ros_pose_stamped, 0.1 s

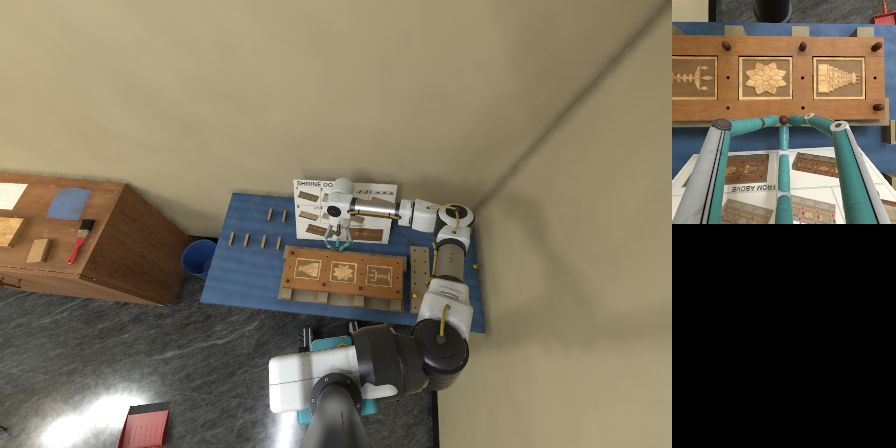R 460 -74 123, -31 10 -95, 67 73 -14, 9, tips 0 -15 199, 11 7 200, -5 3 199. Base. Camera 38 -16 1234, 43 -5 -90, -13 -99 0
pose: {position: {x: 0.4595, y: -0.0737, z: 0.1234}, orientation: {x: -0.366, y: -0.916, z: 0.011, w: 0.163}}
gripper: {position: 0.0093}
thumb: {thumb_x: 0.0000, thumb_y: -0.0147, thumb_z: 0.1990}
index: {index_x: 0.0108, index_y: 0.0072, index_z: 0.1997}
middle: {middle_x: -0.0047, middle_y: 0.0027, middle_z: 0.1992}
base: {forward: 0.0000, left: 0.0000, turn_left: 0.000}

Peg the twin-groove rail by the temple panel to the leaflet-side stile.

pose: {position: {x: 0.4494, y: -0.0332, z: 0.1186}, orientation: {x: -0.366, y: -0.918, z: 0.001, w: 0.156}}
gripper: {position: 0.0054}
thumb: {thumb_x: 0.0000, thumb_y: -0.0131, thumb_z: 0.1985}
index: {index_x: 0.0082, index_y: 0.0048, index_z: 0.1989}
middle: {middle_x: -0.0034, middle_y: 0.0020, middle_z: 0.1995}
base: {forward: 0.0001, left: 0.0000, turn_left: 0.000}
